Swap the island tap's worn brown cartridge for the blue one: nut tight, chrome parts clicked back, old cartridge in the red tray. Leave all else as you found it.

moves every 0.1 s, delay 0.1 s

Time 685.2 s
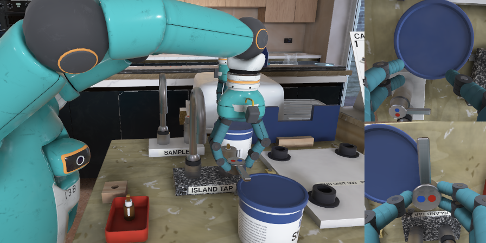C517 R531561377499600500401499490029t500477645i512523646m488523646e469500332 L538560477500600500508500400053t500536645i512465647m488465646e465512486

R508500555500501499500e511508547
R501500556e507508546
R499500556
R498499556
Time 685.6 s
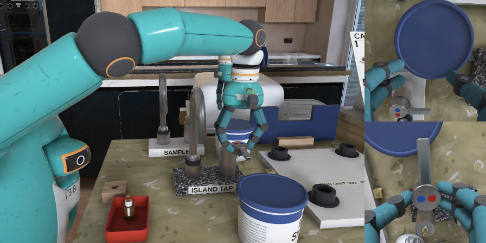C517 R535560404500600500400500491029t500477645i512523646m488523646e476506359 L538559477500600500508500400053t500536645i512465647m488465646e465512486

R498501554
R498502547
R498505537
R499511522
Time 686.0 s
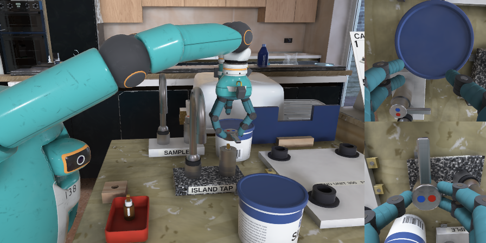C517 R534561424500600500400500491029t500477645i512523646m488523646e476515379 L538559478500600500508500400053t500536645i512465647m488465646e465512486

R500515510
R500511502501501500500
hold
hold
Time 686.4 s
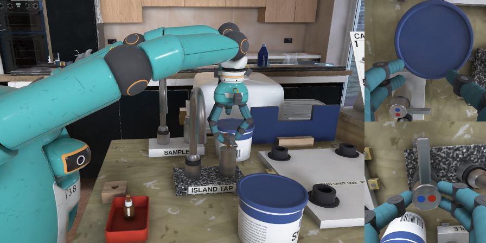C517 R534566426500600500400500492029t500477645i512523646m488523646e476517380 L538559477500600500508500400053t500536645i512465647m488465646e465512486

hold
R501503501499500500500
R501507501
R501508501499500500500
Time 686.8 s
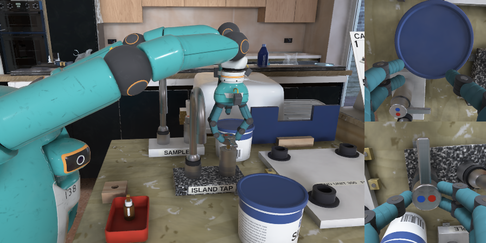C517 R534567427500600500400500492029t500477645i512523646m488523646e476518381 L538559477500600500508500400053t500536645i512465647m488465646e465512486

R501506500
R500504500
hold
hold
